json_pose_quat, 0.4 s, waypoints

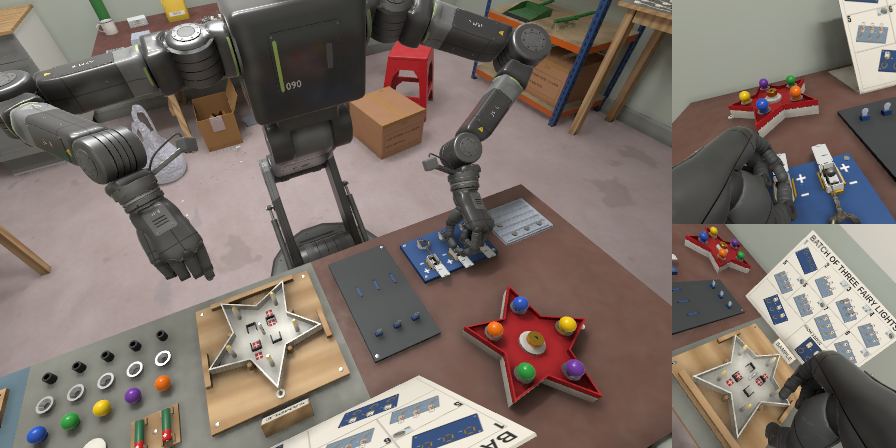R 397 -329 952, 0 0 -100, 94 34 0, 17, tips 15 24 124, 15 69 125, 7 43 74, -10 40 66, -21 39 60. L 469 167 803, 20 -42 -89, -98 -15 -15, 0, tips 17 -38 107, 19 -54 108, 6 -43 69, -10 -41 61, -21 -40 55. Base. Camera 817 -205 1420, -65 20 -74, 37 93 -8
{"right": {"position": [0.397, -0.329, 0.952], "rotation": [0.002, -0.573, -0.819, 0.000], "gripper": 0.017, "thumb": [0.015, 0.024, 0.124], "index": [0.015, 0.069, 0.125], "middle": [0.007, 0.043, 0.074], "ring": [-0.010, 0.040, 0.066], "little": [-0.021, 0.039, 0.060]}, "left": {"position": [0.469, 0.167, 0.803], "rotation": [0.093, 0.724, -0.647, 0.219], "gripper": 0.000, "thumb": [0.017, -0.038, 0.107], "index": [0.019, -0.054, 0.108], "middle": [0.006, -0.043, 0.069], "ring": [-0.010, -0.041, 0.061], "little": [-0.021, -0.040, 0.055]}, "base": [0.000, 0.000, 0.000]}

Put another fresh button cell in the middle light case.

{"right": {"position": [0.397, -0.328, 0.952], "thumb": [0.015, 0.025, 0.124]}, "left": {"position": [0.469, 0.167, 0.805], "thumb": [0.017, -0.037, 0.106], "index": [0.019, -0.055, 0.108], "little": [-0.021, -0.040, 0.056]}}
